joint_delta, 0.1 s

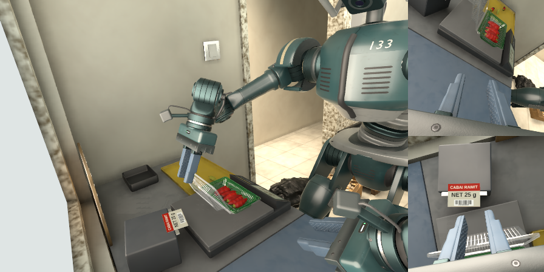R joints 63 26 -54 94 -135 97 50, 576 -137 165, 43 -1 -90, -1 -100 0, 26. L joints 43 44 -41 86 112 -76 131, 485 148 131, -5 -85 -52, -94 -14 32, 32. Torso joints 329. Base. Camera 780 341 438, -47 -82 -32, -84 52 -12

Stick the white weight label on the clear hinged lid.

R467503482479473444496500 L500500500500500500500500
